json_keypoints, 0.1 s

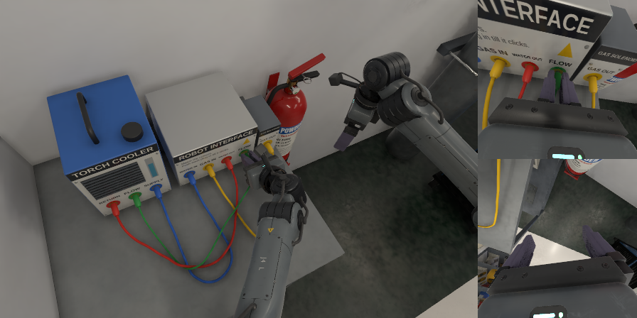R 615 -119 150, 0 3 -100, 59 -81 -2, 94. L 695 126 61, 84 0 -54, 0 -100 0, 14. Base. Camera 341 380 774, 44 -27 -86, -45 -89 6
{"right": {"points": [614.2, -123.5, 269.6, 581.0, -73.6, 151.0, 648.5, -165.4, 148.3]}, "left": {"points": [593.9, 126.3, 126.4, 694.8, 109.1, 61.4, 694.8, 143.3, 61.4]}, "base": [0.0, 0.0, 0.000]}

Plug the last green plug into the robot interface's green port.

{"right": {"points": [615.1, -124.0, 270.2, 582.0, -74.1, 151.6, 649.5, -165.9, 148.9]}, "left": {"points": [606.0, 126.4, 128.0, 707.1, 116.2, 63.4, 707.1, 136.5, 63.3]}, "base": [0.1, 0.0, 0.000]}
